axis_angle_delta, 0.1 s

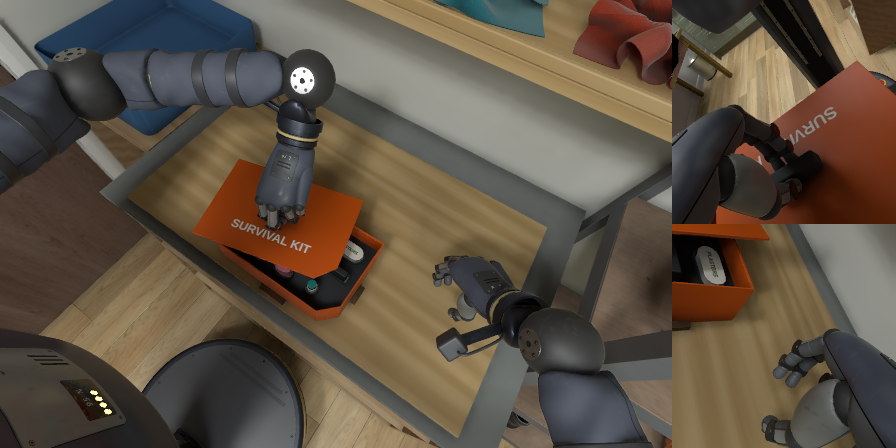R 495 -301 99, 0 0 -100, 73 68 0, 37, tips 14 21 124, 24 73 126, 6 73 125, -10 40 66, -21 39 60. L 446 11 138, 0 0 -100, 97 24 0, 10, tips 15 -34 124, 24 -59 125, 7 -59 125, -10 -43 56, -22 -42 51. Base. Camera 254 -207 642, 40 22 -89, 56 -83 4

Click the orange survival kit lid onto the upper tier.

right position: 0.0 0.0 0.1; gripper: 3.8; thumb: 0.0 0.0 0.0; index: 0.0 -0.1 0.0; middle: 0.0 0.0 0.0; ring: 0.0 0.0 0.0; little: 0.0 0.0 0.0
left position: -0.7 -2.8 0.0; rotation: 0.01 0.00 -1.00 8.5; gripper: 0.0; thumb: 0.2 -1.8 -0.7; index: -0.2 0.8 -0.3; middle: -0.1 0.8 -0.4; ring: 0.0 0.0 0.0; little: 0.1 0.0 0.0
base: 0.0 0.0 0.0
